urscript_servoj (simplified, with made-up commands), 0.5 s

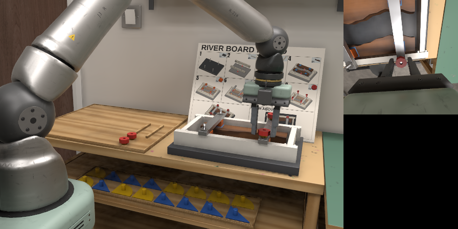R joints 26 37 -25 90 17 57 127, 454 -386 98, 0 0 -100, -4 -100 0, 38. Torso joints 472. Base. Camera -430 -472 375, 90 35 -27, 36 -93 2
servoj([0.4533, 0.6450, -0.4298, 1.5634, 0.3001, 1.0000, 2.2163])
rq_move(167)
set_torso([0.472])
set_base([0.000, 0.000, 0.0000])

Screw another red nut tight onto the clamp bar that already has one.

servoj([0.6174, 0.6122, -0.1888, 1.5671, 0.1277, 0.9721, 1.2340])
